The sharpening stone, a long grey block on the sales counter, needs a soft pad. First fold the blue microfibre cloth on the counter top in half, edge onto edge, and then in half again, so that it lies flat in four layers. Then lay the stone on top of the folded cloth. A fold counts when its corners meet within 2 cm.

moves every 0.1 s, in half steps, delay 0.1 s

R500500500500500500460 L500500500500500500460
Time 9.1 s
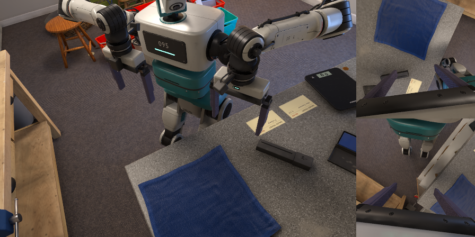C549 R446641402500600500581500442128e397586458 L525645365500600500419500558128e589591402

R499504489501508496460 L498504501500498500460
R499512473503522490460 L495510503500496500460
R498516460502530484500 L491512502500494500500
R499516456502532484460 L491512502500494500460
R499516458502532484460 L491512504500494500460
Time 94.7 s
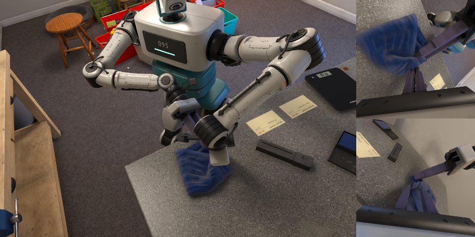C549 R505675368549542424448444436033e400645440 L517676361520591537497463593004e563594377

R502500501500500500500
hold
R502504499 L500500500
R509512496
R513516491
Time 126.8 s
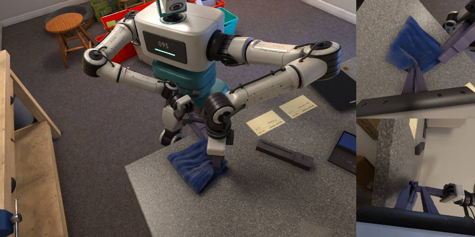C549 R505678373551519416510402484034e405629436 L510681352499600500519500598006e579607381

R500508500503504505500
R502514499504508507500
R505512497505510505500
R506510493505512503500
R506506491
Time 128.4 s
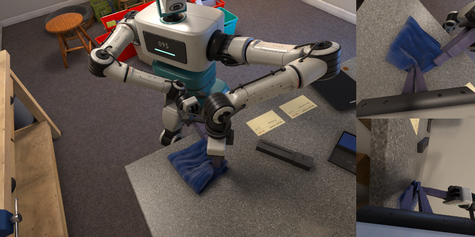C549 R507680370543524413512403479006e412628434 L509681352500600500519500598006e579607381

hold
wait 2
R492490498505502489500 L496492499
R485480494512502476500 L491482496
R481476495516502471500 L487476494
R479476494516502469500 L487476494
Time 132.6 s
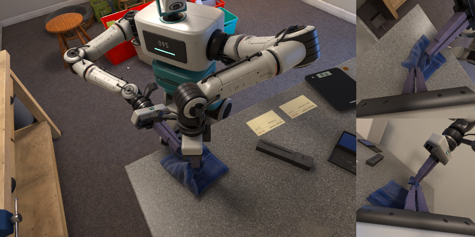C549 R482660356561521424439451438004e381635452 L493662343499600500508500600006e561592377

R526518519480492530500 L529516514
R525522517478492529500 L527520513500504500500
R525522517478492527500 L526522513498506499500
R525524517478492527500 L524522512499506498500
R523526516478492529500 L524524511501504498500
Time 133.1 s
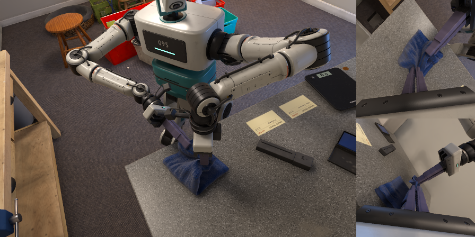C549 R489665361561522424459426446004e384636449 L500667347499600500512500599006e569596379

R519528513478492529500 L522526510500504500500
R518526511478494529500 L518526509500506500500
R517528513478494527500 L518526509499506498500
R515530512478492527500 L518530509499506498500
R516532510478492529500e521482483 L517530507500506500500
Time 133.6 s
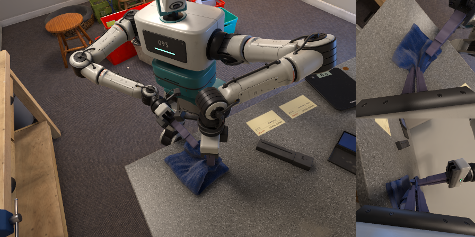C549 R495672364561522424483410461004e388636446 L505674350500600500516500599006e574600380

R514532508478492529500 L515530506500506500500
R513528507478492527500 L515530506
R510526509481494524500e525482484 L511526505499504498500
R507516506488496515500e518480488 L508516502
Re510490494 L504508501500504500500
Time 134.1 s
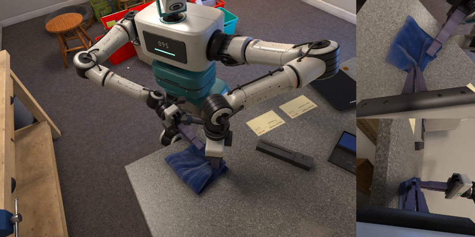C549 R498680366561522424506403477004e394634442 L508681352499600500519500598006e578605380

R499502502499500504500
hold
hold
R500500500 L504506499
R502500499 L507510498
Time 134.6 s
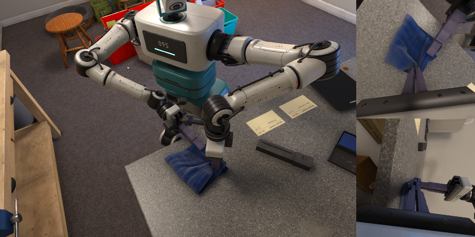C549 R499681367561523424511403480004e395632441 L509682352499600500521500598006e578606380

L507512498
R502500499 L507512498501500498510
L504510499
L504508499
hold
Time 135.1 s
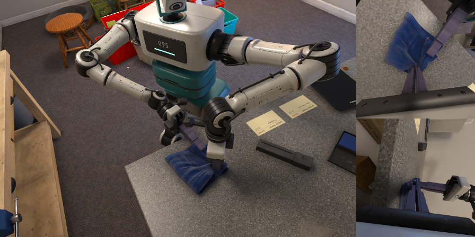C549 R500681366561523424511403480004e396632441 L509684352499600500520500598006e578607380

hold
hold
L502506501500500500510
R498500501
R497500503 L502504501500500500510
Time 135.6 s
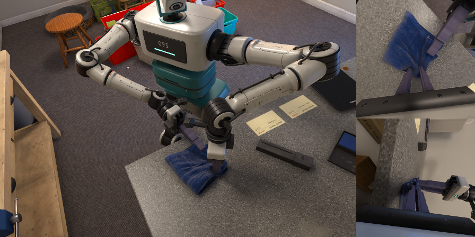C549 R499681367561523424511403480004e396632441 L510684351499600500520500598026e579607380

R497498505
R496498507
R496500509
R494500509
hold
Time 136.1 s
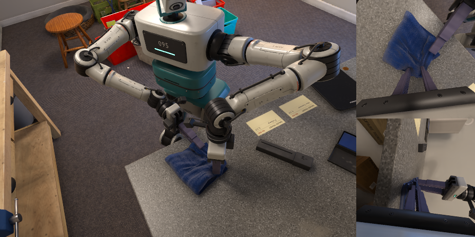C549 R499681368561523424511403480004e395632442 L510684351499600500520500598036e579607380

R495498503
hold
R498500501
L502500501499502498500
L502486501499504498500
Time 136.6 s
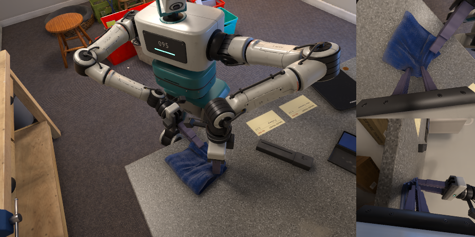C549 R498681369561523424511403480004e394631442 L510684352499600500520500598036e579607380

R498498501 L505472503500506500500
R496496501 L510466509498510501500
R497496503 L513464512495512503500
R497498503501500498500 L512474509490518506500
R498498501501502496500 L511486507483524508500
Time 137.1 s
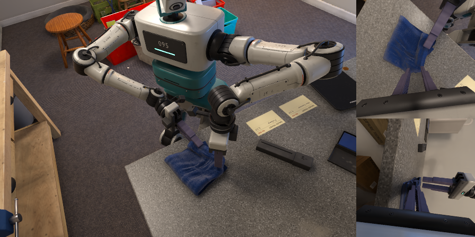C549 R498680369561522424511403480004e393631442 L512676353498600497529503596036e582608383

R499498502503502497500 L510490509481526509500
R497498503503502497500 L510492509480526511500
R495496505501500496500e487512509 L511494511480526511500
R495496505502500494500 L513494512480526511500
R495496503503502495500 L511496511481526509500
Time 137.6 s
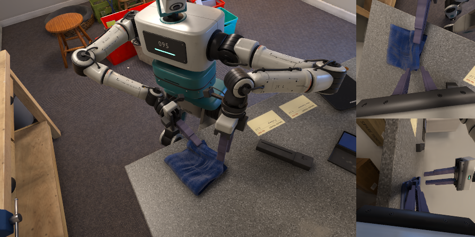C549 R497680370561522424507403478004e392632444 L515674356486597482548523585036e593629389

R498496501503502497500 L511498511483526510500e508598533
R496496501502500494500 L509500513483526510500
R495496503503500495500 L507502512482526512500e498588545
R495496503504502493500 L505504514486526515500e500582556
R499494502506502491500 L505504514487526517500e500570562
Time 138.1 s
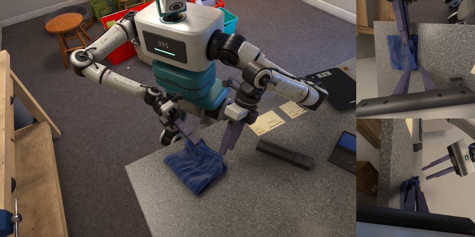C549 R495678371561521424501403475004e389634445 L518673359466589470565545562036e595658399

R498494501506502491500 L503504513489524520500e499564568
R496494501506502491500 L501506513489524520500e489562565
R496496501506502491500 L501506513489526520500e480562561
R496496499506504491500 L501506513489526520500e476558558
R504502501498500501500 L502500499498500499500
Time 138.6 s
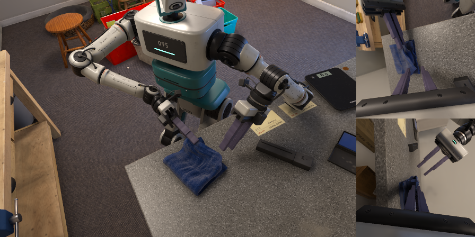C549 R494677371561521424493405469004e388635447 L518674362449581470567559545036e593674415

hold
R502500499 L502500501
R501500498502500501500 L502500501502500501500
hold
R502500499 L503502497500500500500e505496503
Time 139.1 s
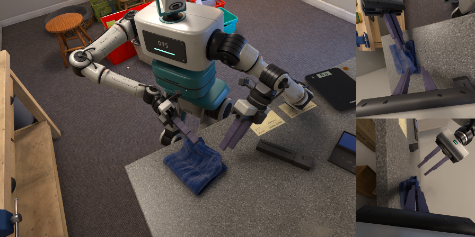C549 R494677372561521423495405470004e388635446 L518674363450581470568559544036e593674414

L501502498e510490509
Le513486507
hold
hold
hold
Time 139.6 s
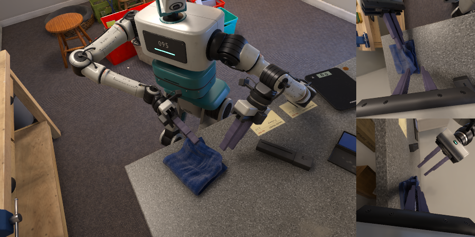C549 R495677371561521424495405470004e388634446 L518674362450581469568559544036e595672415

hold
L500500500
L499498498501502496530
L497494495508506486500
L496492493512510476500
L492490490513514473500
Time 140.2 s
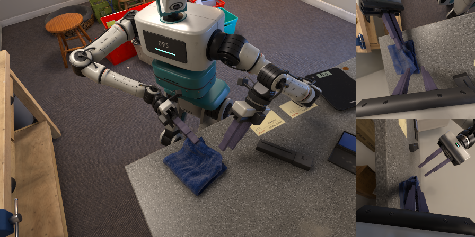C549 R495677371561521423495405470004e388634446 L518673361455586474573552544048e596667411

L492492490513514473500
L492494490511514476500
L490494491508518479500
L489496493505524483500
L491498494502528484500
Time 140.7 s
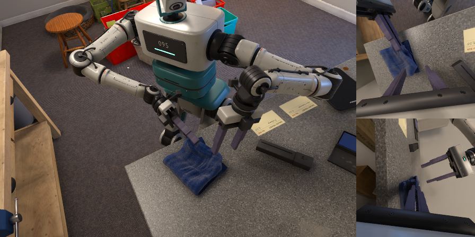C549 R495677371561521423495405470004e388634446 L516671359473596488588529537066e596639394

L492498492502530486500
L492498492502530486500
L492498492502530486500
L490498491502530486500
L488500491502528486500
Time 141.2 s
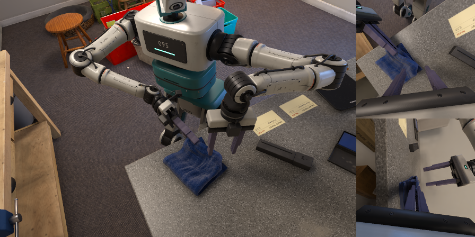C549 R495677371561521423495405470004e388634446 L513670357487599497599513507066e590622387

L488500491500528485500
L489500489500530485500
L492500492501524488500
L495500497502512494500
hold
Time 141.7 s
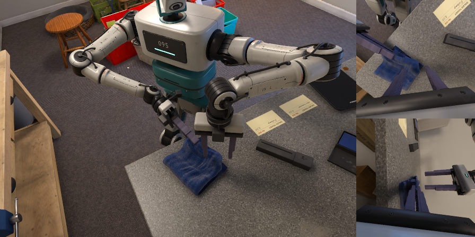C549 R495677371561521424495405470004e388634446 L510670354500600500598500483066e581609381

hold
L506500500500484500460
L511502497500470500460e508512502
L511504497500466500460e508514502
L509504498500466500500
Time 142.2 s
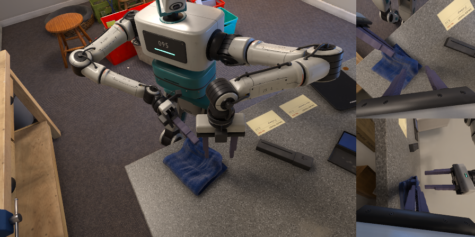C549 R495677371561521424495405470004e388634446 L511670354500600500600500494066e581609381

L509504498498466499500
L511504499498466499466
L511504499500466500500
L509504496500466500500
L509504496500466500500
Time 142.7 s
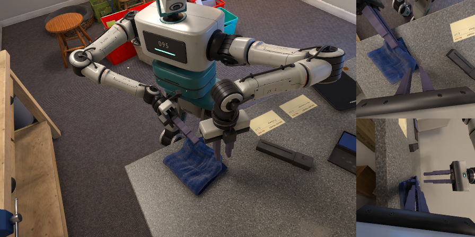C549 R495677371561521424495405470004e388634446 L514672353500600500595500530018e583611382

L511504499501466498500
L511502499501466498500
L511502499500466500500
L511504499500466500500
L509504498500466500500
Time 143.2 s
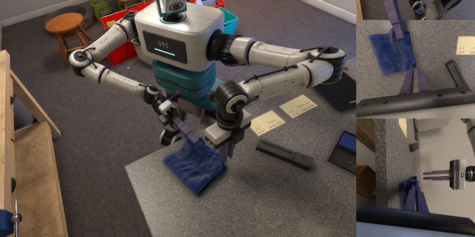C549 R495677371561521424495405470004e388634446 L517673353500600500580500560013e585613384

L509504498500466500500
L509504498500466500500
L507506498500466500500
L507508498500466500500
L507518498500466500500
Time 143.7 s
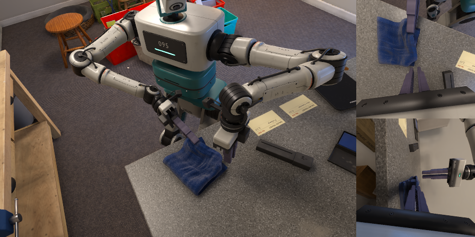C549 R495677371561521424495405470004e388634446 L519674352500600500559500581013e587615384

L504530499500466500500
L502536501500466500500
L498536501500468500500e499516496
L485526502500480500500
L474514504
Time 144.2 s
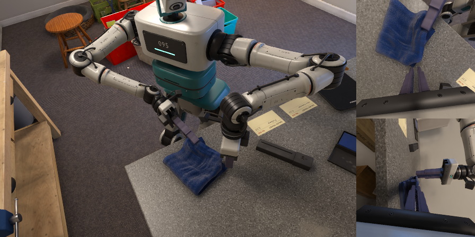C549 R495677371561521424495405470004e388634446 L520683352500600500527500596013e588619385

L467504506
L467498508500500500500
L469498506
L472498505
L483498502
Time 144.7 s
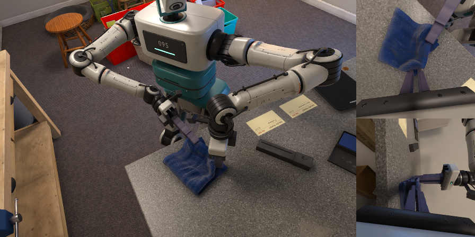C549 R495677371561521423495405470004e388634446 L512683354501600500526500597013e582612381

hold
hold
hold
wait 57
R500498500501500498500
R495490497509502490500
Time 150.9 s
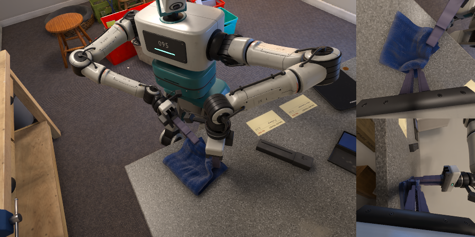C549 R495677371561521424495405470004e388634446 L510683354500600500526500596013e580610380

R490480491515504481500
R486476490518506478500
R483474487521508477500
R485474488521508477500
R483474485521508477500
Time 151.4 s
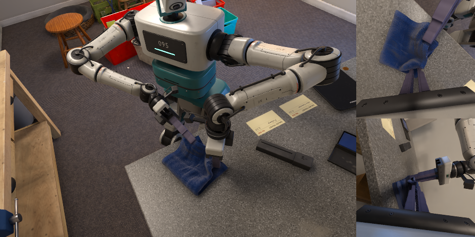C549 R492672369561521424478412458004e385633449 L510683354500600500526500596013e580610380

R481474485521506475500
R479476484521506475500
R478474482519508476500
R477474479519508476500
R478478482518506478500
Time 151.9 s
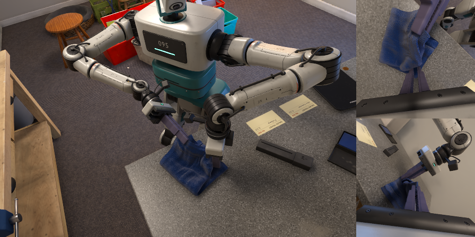C549 R486665365561522424456429444004e382631451 L510683354500600500526500596013e580610380

R479482484516506479500
R488488491
hold
hold
R502502501501500498500
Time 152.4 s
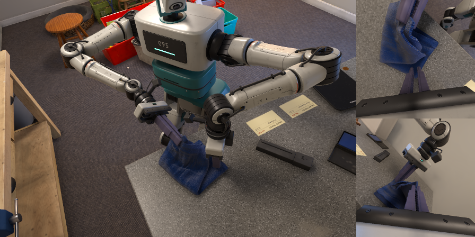C549 R482661361561522424445442439004e380629453 L510683354500600500526500596013e580610380

hold
R500500500
hold
L500500500500500500519
R501498496 L511492499500496500500
R502494492 L524484494500492500500
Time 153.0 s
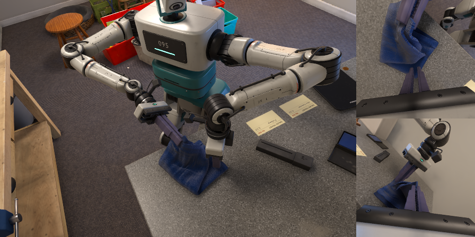C549 R483661361561522424445443439004e380630453 L510683354500600500526500596013e580610380

R507492487 L536478491500490500500
R513492483 L540472488500488500500
R519496474498500499500 L541470486500486500500
R527502470494500498500 L537470485500486500500
R529504468492500498500 L531474485501488498500
